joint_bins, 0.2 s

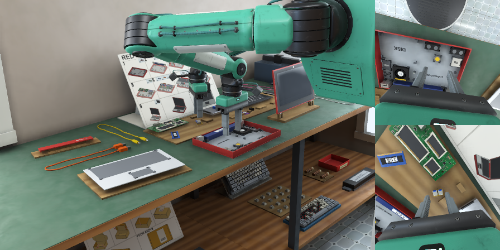R joints 82 4 -105 63 -90 72 1, 664 38 50, 0 0 -100, 86 -51 0, 39. L joints 88 32 -116 120 74 -68 -85, 430 107 60, 0 1 -100, -5 100 1, 51. Torso joints 674. Base. Camera -519 1151 582, 70 -63 -34, -67 -74 -3

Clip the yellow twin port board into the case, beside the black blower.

125 127 126 125 126 125 128 90 128 128 128 128 128 128 128 118 128 128 128 128
